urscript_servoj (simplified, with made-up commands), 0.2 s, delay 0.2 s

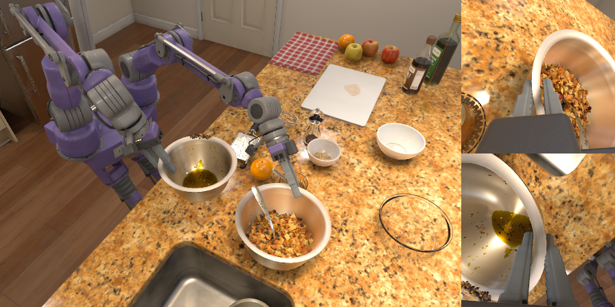R joints 23 4 81 21 70 -147, 477 -301 1105, 32 18 -93, -81 -46 -37, 13. L joints -19 48 83 19 33 22, 771 -143 1022, 66 -43 -61, 2 -80 60, 12. Torso joints 283. Camera 909 -737 1755, -35 61 -71, 87 49 -1
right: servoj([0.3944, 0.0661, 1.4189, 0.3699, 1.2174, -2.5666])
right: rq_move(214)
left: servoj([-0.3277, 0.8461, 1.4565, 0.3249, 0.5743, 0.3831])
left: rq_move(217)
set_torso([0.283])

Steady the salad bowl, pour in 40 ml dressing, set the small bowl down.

right: servoj([0.4207, -0.0631, 1.6738, 0.3801, 1.2330, -2.5894])
right: rq_move(252)
left: servoj([-0.3244, 0.8421, 1.4644, 0.3541, 0.5705, 0.3707])
left: rq_move(251)
